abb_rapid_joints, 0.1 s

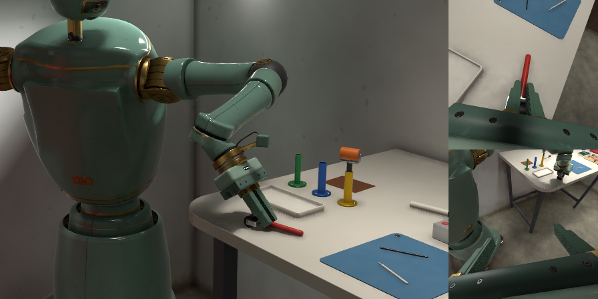R joints 92 29 -39 97 -101 114 -92, 509 -54 203, -28 76 -58, 84 49 23, 110. L joints -36 106 44 94 -153 95 70, 560 622 21, 18 63 -75, 96 -27 0, 11. Torso joints 127. Camera 1919 952 561, -92 -29 -27, -30 95 1
T_ROB_R: MoveAbsJ [92.4,28.6,-38.7,97.1,-100.8,114.1,-91.6], vmax, fine, tool0;
T_ROB_R: g_MoveTo 110.0;
T_ROB_L: MoveAbsJ [-36.0,105.8,44.2,94.0,-152.8,95.0,70.3], vmax, fine, tool0;
T_ROB_L: g_MoveTo 10.7;
Set_torso [126.8];

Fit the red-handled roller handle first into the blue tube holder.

T_ROB_L: MoveAbsJ [-35.2,105.7,44.1,94.1,-152.9,95.7,69.6], vmax, fine, tool0;
T_ROB_L: g_MoveTo 0.2;
